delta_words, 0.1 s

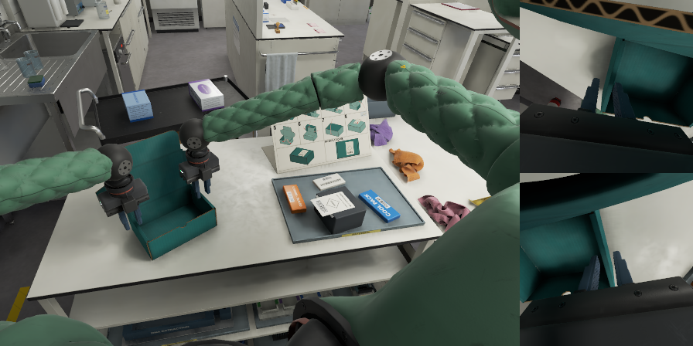R -168 679 754, 0 100 0, 78 0 62, 24. L -342 672 615, 0 100 0, 78 0 62, 24. Base. Camera 774, 1 62 78, 100 -2 0

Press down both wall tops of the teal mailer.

R right 7 up 5 away 6 tipaway 0 L left 4 down 10 near 1 tipaway 0 B500500500
